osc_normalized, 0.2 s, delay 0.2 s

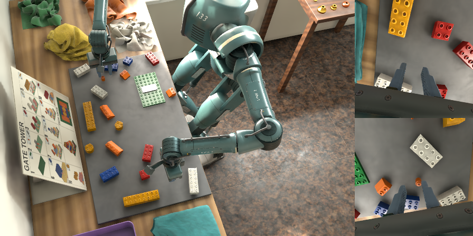R 471 -67 62, 0 0 -100, 100 -8 0, 34. L 386 447 59, -1 0 -100, -8 -100 0, 34. Base. Camera 626 932 1373, -23 -45 -86, -92 38 5

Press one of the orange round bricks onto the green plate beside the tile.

[0.000, 0.000, 0.000, 0.000, 0.000, 0.000, 0.38, 0.000, 0.000, 0.000, 0.000, 0.000, 0.000, 0.39, 0.000, 0.000, 0.000]
